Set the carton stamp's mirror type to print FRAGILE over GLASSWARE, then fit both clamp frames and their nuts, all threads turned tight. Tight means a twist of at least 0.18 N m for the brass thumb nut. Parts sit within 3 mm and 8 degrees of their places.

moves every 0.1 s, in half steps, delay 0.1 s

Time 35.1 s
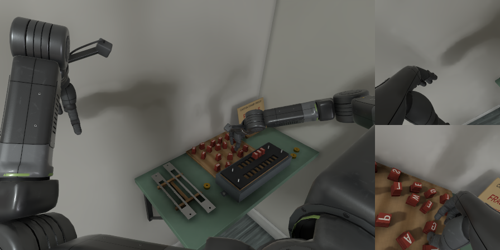C533 R553664456500600500475500597015t515526624i515568626m507544574r490540566l479539560e632588412 L430570368500600500560500420096t515512623i521394624m504394625r487393622l472396602e446574290

R500508497
hold
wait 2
Rt500505500i500494500
hold
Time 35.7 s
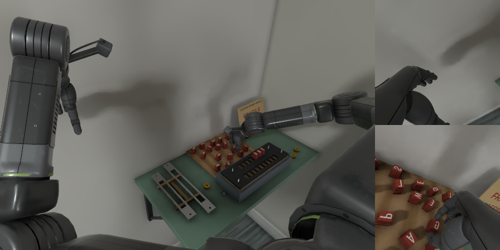C533 R553666456500600500475500597015t515526624i515568626m507544574r490540566l479539560e632589411 L430570368500600500560500420096t515512623i521394624m504394625r487393622l472396602e446574290

Ri501493500
Rt500504500i501493500
Rt500499500i500497500
R501496499t501505499i501494498r500500499l500500499
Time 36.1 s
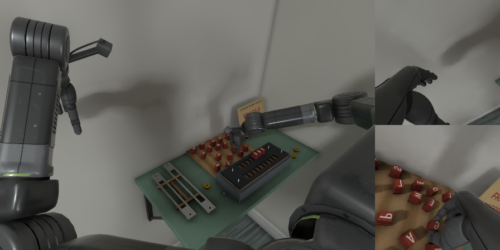C533 R553666456500600500475500597008t515530625i516562626m507544574r490540566l479539560e632589411 L430570368500600500560500420096t515512623i521394624m504394625r487393622l472396602e446574290

R501486499t501511497i502489496m500500497r500500497l500500498
R501472499t501516495i502487495l501500497e503482506
R501450496m500500497r500500497
R504430490501498499500t501516495i502486495m500500497r500500497l501501497
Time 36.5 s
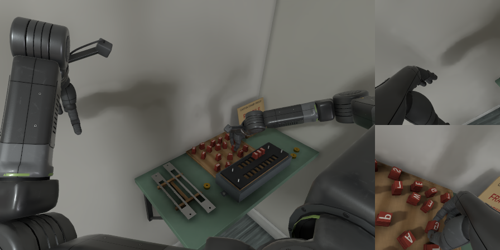C533 R554663456500600500475500597006t515531624i516560626m507544572r490540564l479539558e632588412 L430570368500600500560500420096t515512623i521394624m504394625r487393622l472396602e446574290

R511416474504490496500m500500497
R519414452508482494500m500500497r500500497l500500498
R527428426513474493500t502514496m500500497r500501497l500500498
R534452410514466491500
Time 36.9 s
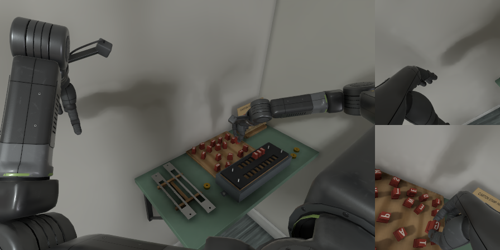C533 R556647451502600504468497595006t515531624i516560626m507544569r490540561l479540555e639581412 L430570368500600500560500420096t515512623i521394624m504394625r487393622l472396602e446574290

R536478405514464491500m500500497r500501497l500501498e555480481
R536502410514468491500e546488481
R527526432511476494500t502515496m500500497r500501498l500501498
R516542454508482497500
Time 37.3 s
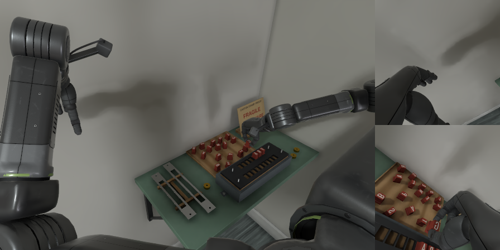C533 R563641433506599516447490584006t515531624i516560626m507544565r490541558l479540553e651577408 L430570368500600500560500420096t515512623i521394624m504394625r487393622l472396602e446574290

R508540477
R504530490m500501499r499501499l500501499
R500514497
R500504497
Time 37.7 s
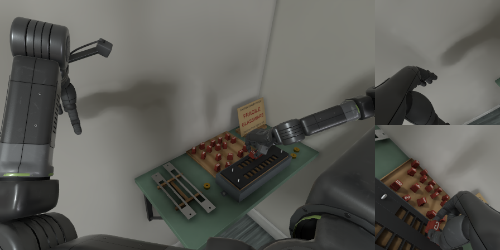C533 R565649427506598520440487579006t515531624i516560626m507544563r490542556l478541551e653580406 L430570368500600500560500420096t515512623i521394624m504394625r487393622l472396602e447574290

hold
hold
hold
R500502500501500499500
R500506500503500497500
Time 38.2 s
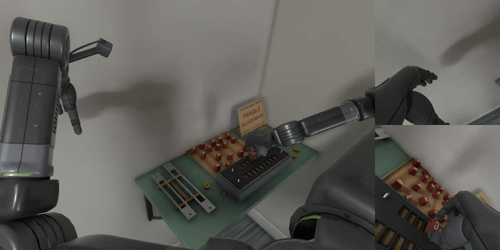C533 R565650427506598520440487579006t515531624i516560626m507545563r490542556l478542551e652580406 L430570368500600500560500420096t515512623i521394624m504394625r487393622l472396602e447574290

R500508497504502499500
R500504494
R500502494496500501500
R501502501482500505500
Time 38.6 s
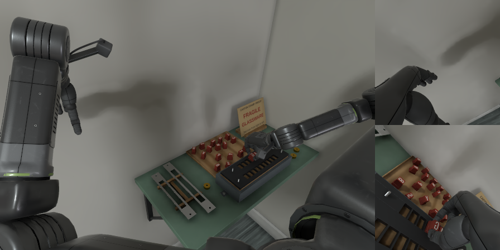C533 R565652427507597522440487579006t515531624i516560626m507545563r490542556l478542551e651581406 L430570368500600500560500420096t515512623i521394624m504394625r487393622l472396602e447574290

R504504510466500509500
R504504510469500509500
R503506506483500506500
R501506501
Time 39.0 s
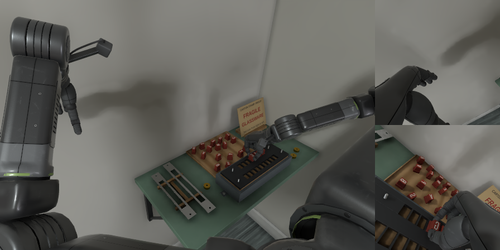C533 R565653428502600503441499581006t515532624i516560626m507545563r490542556l478542551e654578406 L430570368500600500560500420096t515512623i521394624m504394625r487393622l472396602e447574290

R501506499
hold
R501500499
hold
Rt501513496i502487496r500501500
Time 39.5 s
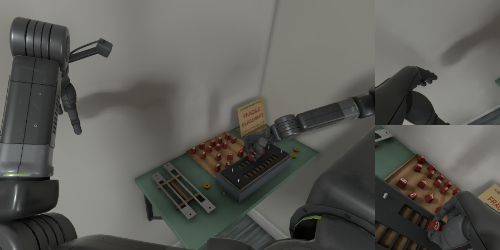C533 R565654428501600502441499581007t515531624i515561626m507545563r490543556l478542551e654578406 L430570368500600500560500420096t515512623i521394624m504394625r487393622l472396602e447574290

Rt501506498i501494498
Rt500499500i500501500r500499500
Ri500501500r500499500
Rt500498500i500502500
Rt500498500i500502500
Rt500496500i499504500
R501494499t500496500i499505500m500498503r500499502l500499504
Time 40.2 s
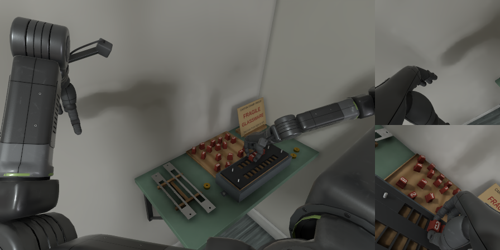C533 R565655428501600502441499581011t515529624i515563626m507545563r490542556l478542551e654579406 L430570368500600500560500420096t515512623i521394624m504394625r487393622l472396602e447574290

R500488497t500498500m500499504r500499506l500499503
R500474500i500502500m499499508l501498506
R501460504l501499502
R503462520500494500500m500500503r500500502l500500502
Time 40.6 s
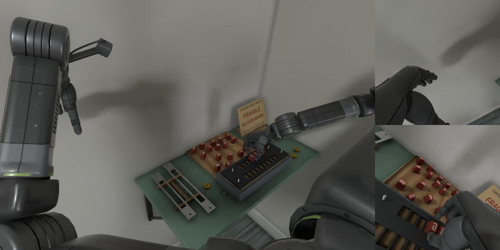C533 R565651428501600502441499581015t515526624i515568626m507543569r490541561l478540555e655578405 L430570368500600500560500420096t515512623i521394624m504394625r487393622l472396602e447574290

R504476540500488500500m500500502r500500502l500500502
R506496566499484501500m500500502
R506514589499478501500r500500502e489488509
R508534596499476501500m500500502r500500502l501500502
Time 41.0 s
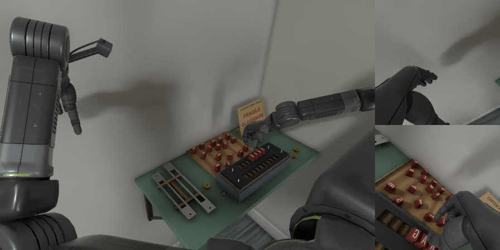C533 R566648439501600501434500575015t515526624i515568626m506543572r490541563l478540558e656575405 L430570368500600500560500420096t515512623i521394624m504394625r487393622l472396602e447574290

R507550590499478501500m500500502r500500502
R507550568499484501500
R505536544501490501500l500499501
R503518520501494501500
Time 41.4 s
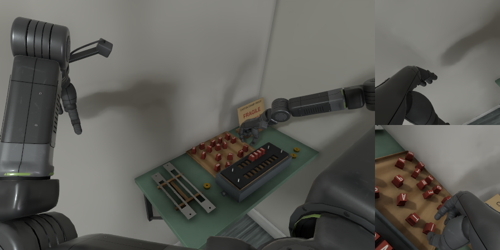C533 R567658456500600500424500565014t515526624i515568626m506543574r490541566l479540559e650575409 L430570368500600500560500420096t515512623i521394624m504394625r487393622l472396602e447574290

hold
R501498499
hold
hold
R500508497
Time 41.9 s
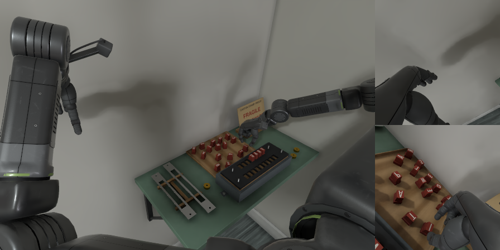C533 R568660458499600500423500563014t515526624i515568626m506543574r490540566l478539560e648576409 L430570368500600500560500420096t515512623i521394624m504394625r487393622l472396602e446574290

R500520497
R500526497
R501524499
R501516499
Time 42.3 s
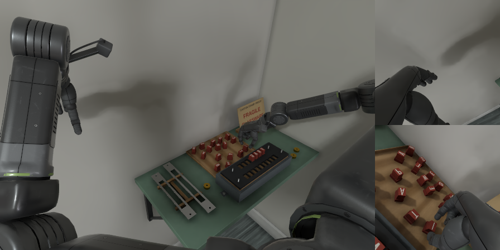C533 R567663458499600500423500563014t515526624i515568626m506543574r490540566l478539560e647578409 L430570368500600500560500420096t515512623i521394624m504394625r487393622l472396602e447574290

hold
hold
Rt500501500i500497500
Rt500505500i501493500
hold
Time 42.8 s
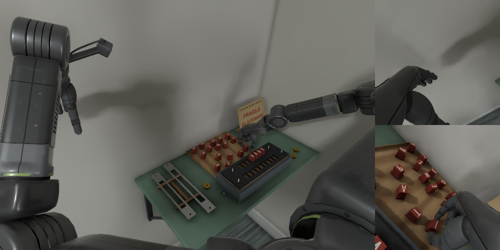C533 R568666458500600500423500563014t515526624i515567626m506543574r490540566l478539560e646579409 L430570368500600500560500420096t515512623i521394624m504394625r487393622l472396602e447574290

Rt500505500i501493500
Rt500504500i500493500
R499496499t500503499i500495498
R500484497t500509497i501490496m500500498r500500498l501501498
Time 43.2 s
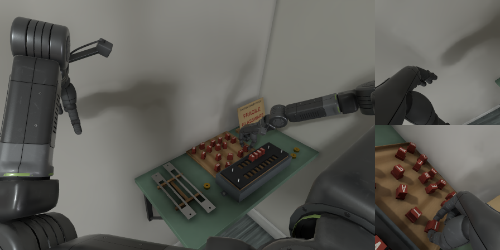C533 R568666458499600500423500563007t515530625i516561627m506543574r490540566l478539560e646579409 L430570368500600500560500420096t515512623i521394624m504394625r487393622l472396602e447574290

R500468497t501515495i502486494m500500497r500500497
R500442494500502497500i502487495l501501497
R497424486t502515495i502486495m500500497r500500497l501500497
R492414465501506493500t502515496m500500497r500500497
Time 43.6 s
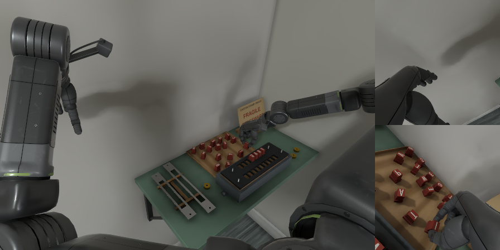C533 R568660458500600500423500564006t515531624i516559625m506543572r490541563l479540558e648576409 L430570368500600500560500420096t515512623i521394624m504394625r487393622l472396602e447574290

R485418441501512490500m500500497l500500498e517468497
R479434416503516486500t501514496m500500497r500500497l500500498
R475456401502518483500
R475480399502520483500m500500497r500501497l500501498
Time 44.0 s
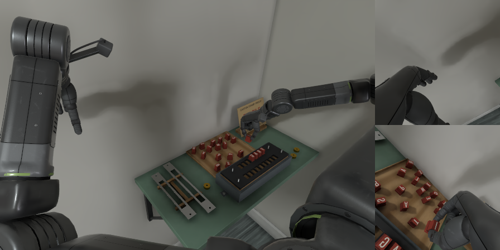C533 R565643447507600501428504569006t515531624i516559625m507544568r490540560l479540555e652571408 L430570368500600500560500420096t515512623i521394624m504394625r487393622l472396602e446574290

R478502407502520483500
R483526425500516486500t502515496m500500497r500501498l500501498
R489542448498510490500
R495542473
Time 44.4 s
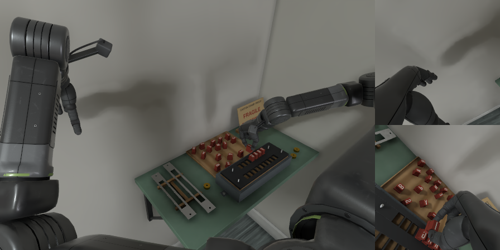C533 R561643428518598501439510579006t515531624i516559625m507544565r490541558l478541553e645574411 L430570368500600500560500420096t515512623i521394624m504394625r487393622l472396602e447574290

R500530489m500501498r500501499l500501499
R501514499500500500500
hold
hold
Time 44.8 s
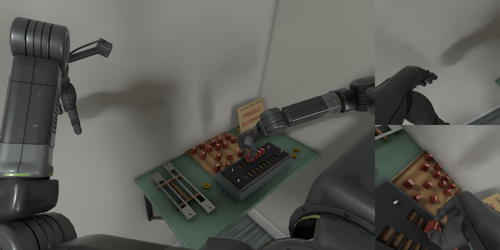C533 R560650424520598500441512580006t515531624i516559625m507545563r490542556l478542551e642577412 L430570368500600500560500420096t515512623i521394624m504394625r487393622l472396602e446574290

R500498497
hold
R500502500501502499500e490496504
R499506501503504497500
R499508501501506496500
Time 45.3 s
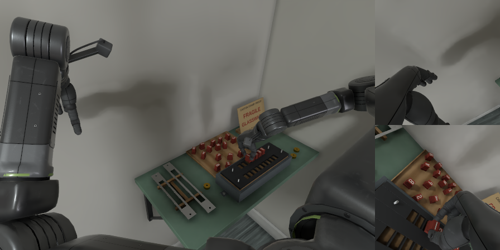C533 R560651425521598500442512580006t515531624i516559625m507545563r490542556l478542551e641577412 L430570368500600500560500420096t515512623i521394624m504394625r487393622l472396602e446574290

R496506501
R496502501501502499500
R503502500502500513500
R510502498501500531500
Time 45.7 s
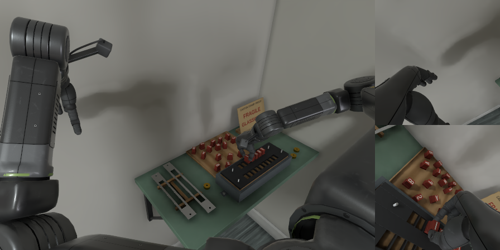C533 R559652425522598500444512582006t515531624i516559625m507545563r490542556l478542551e638578413 L430570368500600500560500420096t515512623i521394624m504394625r487393622l472396602e446574290

R516504498499500538500
R511506500499500524500
R506510500500500508500
R501508499
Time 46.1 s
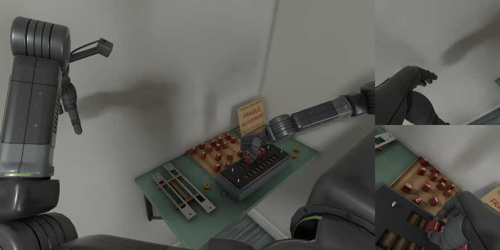C533 R561654425502600500442501582006t515531624i516559625m507545563r490542556l478542551e649578409 L430570368500600500560500420096t515512623i521394624m504394625r487393622l472396602e446574290

hold
hold
hold
R501500499t502512497i502490497r500501499
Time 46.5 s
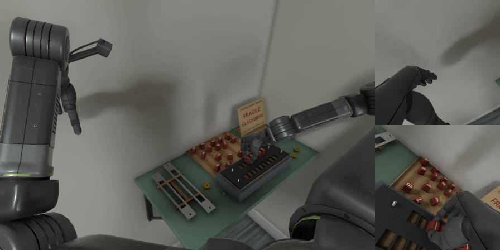C533 R561654425502600500443501582006t515531624i516559625m507545563r490542556l478542551e649578408 L430570368500600500560500420096t515512623i521394624m504394625r487393622l472396602e446574290

Rt501505499i501496499r500501500
Rt500499500i500501500r500499500
Rt500499500r500499500
Rt500498500i499501500
Rt500498500i499502500
R501494499t500495500i499506500m500500501r500500501l500500501
R501484499t500496500m500499505r500499502l500498504
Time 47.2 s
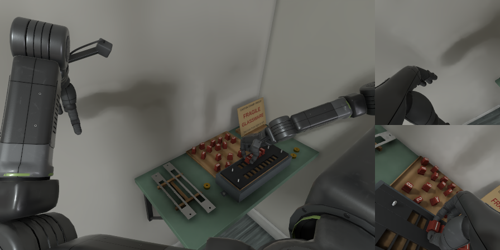C533 R561655425502600500443501582010t515528625i515562626m507545563r490542556l478542551e649579408 L430570368500600500560500420096t515512623i521394624m504394625r487393622l472396602e446574290

R499464501500502500500t500499500m500499504r500499506l500499503
R496450507499504501500m500499508r500499504l501498505
R489448526497508506500m499500505l500500503
R483458547496514510500r500500505l500500503
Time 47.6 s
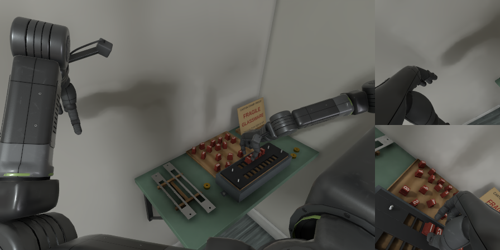C533 R561649426502600500444501583015t515525625i515567626m507543567r491541561l478540555e650576408 L430570368500600500560500420096t515512623i521394624m504394625r487393622l472396602e446574290

R473476571493524513500m500500502l500500502e476490513
R465498588493530516500m500500502
R461520596493532519500m500500502l501499502
R461542596495532520500m500500502
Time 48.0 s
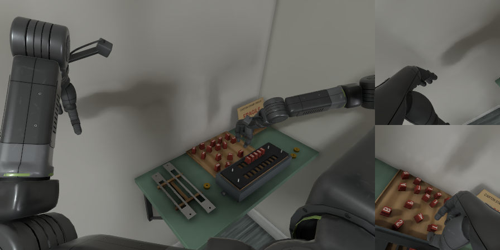C533 R555644440493600496457501590014t515526625i515568626m506543572r491540565l478540558e645575411 L430570368500600500560500420096t515512623i521394624m504394625r487393622l472396602e447574290

R465558588496530518500m500500502
R472566578498526517500
R480554556499520513500
R488534533500512508500
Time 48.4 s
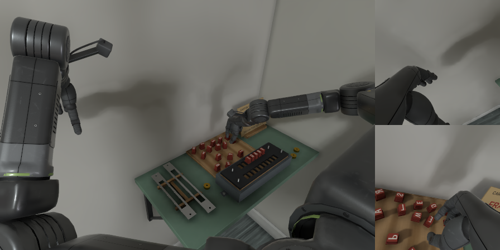C533 R547655459479598494477501597014t515526625i515568626m506543574r491540566l479539559e634583413 L430570368500600500560500420096t515512623i521394624m504394625r487393622l472396602e446574290

R495514514
R499504504501502501500
hold
hold
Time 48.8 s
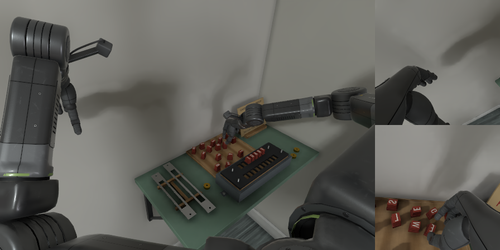C533 R545660464475597495483500598014t515526625i515568626m506543574r491540566l479539559e630586413 L430570368500600500560500420096t515512623i521394624m504394625r487393622l472396602e446574290

R500510497
R500524497e493506499
R501528499e490508499
R501522499e493508499
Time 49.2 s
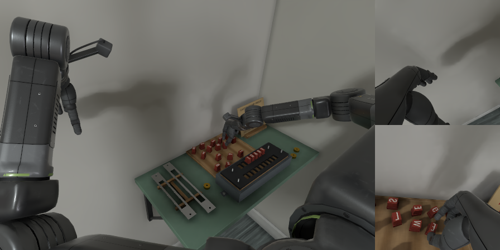C533 R545663464475597495483500598014t515526625i515568626m506543574r491540566l479539559e629587412 L430570368500600500560500420096t515512623i521394624m504394625r487393622l472396602e446574290

hold
R501502499
hold
hold
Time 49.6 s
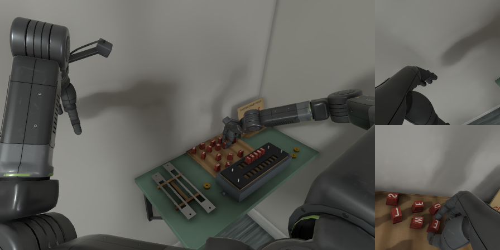C533 R545666464475597496483500599014t515526625i515568626m506543574r491540566l479539559e628588412 L430570368500600500560500420096t515512623i521394624m504394625r487393622l472396602e446574290

Rt500504500i500496500
Rt500506500i500494500
Ri501494500
Rt500505500i501494500
Rt500501500i500497500
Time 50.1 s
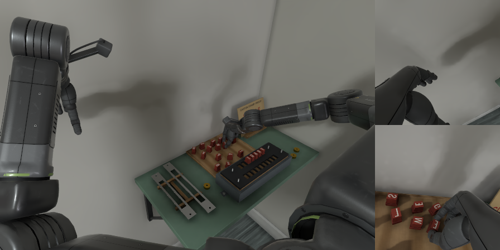C533 R545666464475597496483500599008t515530625i515563626m506543574r491540566l479539559e628588412 L430570368500600500560500420096t515512623i521394624m504394625r487393622l472396602e446574290

R501496499t501506498i501493498m500501499
R501484499t501511496i502488496m500500497r499500497l500500498
R500468497t502516495i503485495l501500497
R501442493500498500500i502487495m500500497
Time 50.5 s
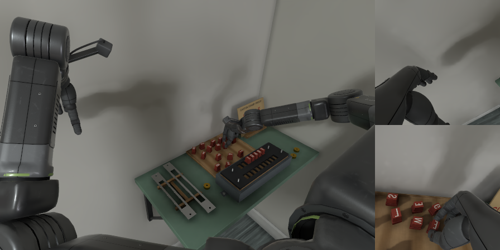C533 R545665464475597495483500598006t515531624i516561626m506544573r490540565l479539559e629588412 L430570368500600500560500420096t515512623i521394624m504394625r487393622l472396602e446574290

R503424486500496500500i502486495m500500497r500500497l501501497
R506412467499490496500m500500497
R509416442496482493500m500500497r500500497l500500498e537454502
R511432416496474490500m500500497r500501497l500500498e538458498
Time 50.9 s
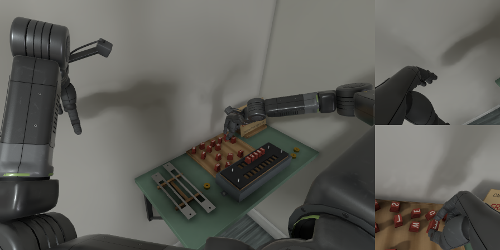C533 R545651461476597495479500598005t515532624i516561625m507544569r490540561l479540555e634582413 L430570368500600500560500420096t515512623i521394624m504394625r487393622l472396602e446574290

R514456399496470487500e535468495
R516478391495468485500m500500497r500501497l500501498
R516494391495468485500
R515502392497468486500
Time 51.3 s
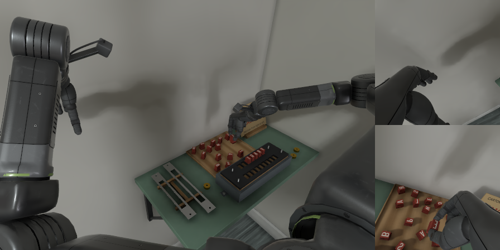C533 R548640441486598488461505592005t515532624i516561625m507544566r490541558l479540553e642575412 L430570368500600500560500420096t515512623i521394624m504394625r487393622l472396602e446574290

R514510402497470489500m500501498r500501498l500501499
R511528425497478492500
R507542449498486493500
R504540473499492496500
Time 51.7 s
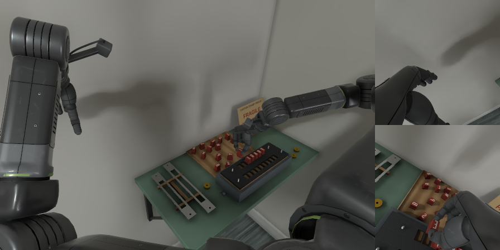C533 R551643422497599485444511582006t515532624i516561625m507545564r490542556l478541552e645575411 L430570368500600500560500420096t515512623i521394624m504394625r487393622l472396602e446574290

R501530490
R500516497
hold
hold
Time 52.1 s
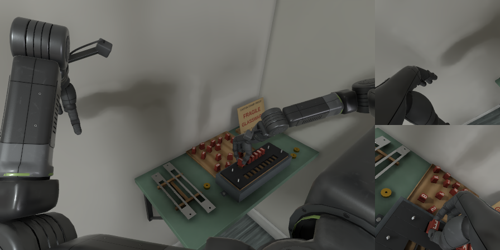C533 R552650418500599485441512580006t515532624i516561625m507545563r490542556l478541551e643578411 L430570368500600500560500420096t515512623i521394624m504394625r487393622l472396602e447574290

hold
hold
R500502500503502500500
R500506500504506499500e492502503
R500508500504506499500
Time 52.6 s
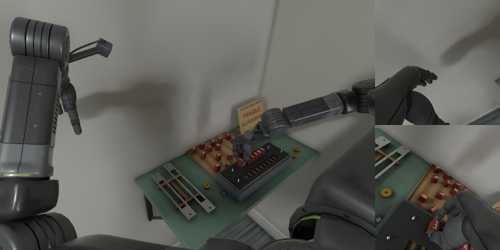C533 R552651418500599485442512580006t515532624i516561625m507545563r490542556l478541551e643579411 L430570368500600500560500420096t515512623i521394624m504394625r487393622l472396602e446574290

R496504499
R496504499501500504500
R504502499500500520500
R514504500499500535500
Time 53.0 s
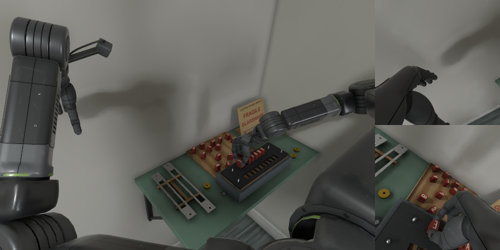C533 R551652418499599487444510582006t515532624i516560625m507545563r490542556l478541551e642579411 L430570368500600500560500420096t515512623i521394624m504394625r487393622l472396602e446574290

R514506500499500533500
R510508498500500517500
R504510499
hold
